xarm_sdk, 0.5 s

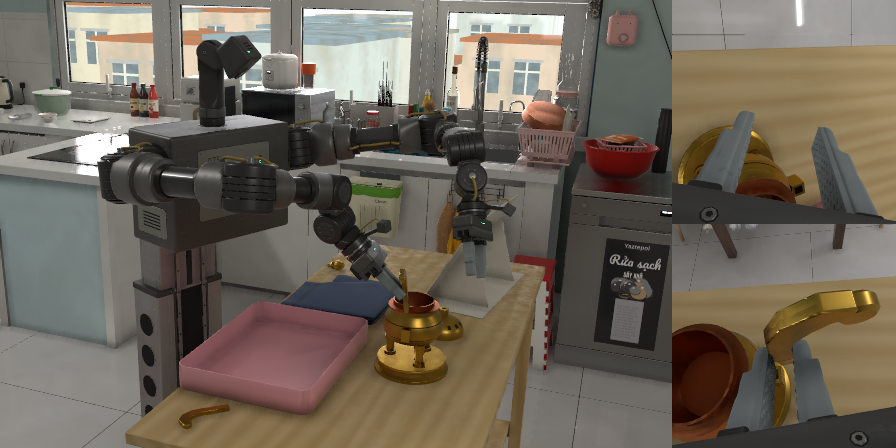R 563 106 229, 62 36 -69, 53 -85 4, 15. L 658 255 265, 36 -31 -88, 8 -93 36, 44. Base. Camera 1530 -1134 842, -66 70 -28, 73 69 2
right.set_servo_cartesian([563.0, 106.3, 229.1, 176.6, -46.1, 34.7])
right.set_gripper_position(113)
left.set_servo_cartesian([658.2, 255.3, 264.6, 157.9, -17.8, 12.1])
left.set_gripper_position(344)
base.move(0.0, 0.0, 0.0)

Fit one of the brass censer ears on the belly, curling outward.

right.set_servo_cartesian([557.4, 126.1, 197.9, 179.7, -40.9, 27.4])
right.set_gripper_position(3)
left.set_servo_cartesian([658.1, 255.1, 264.7, 157.9, -17.8, 12.1])
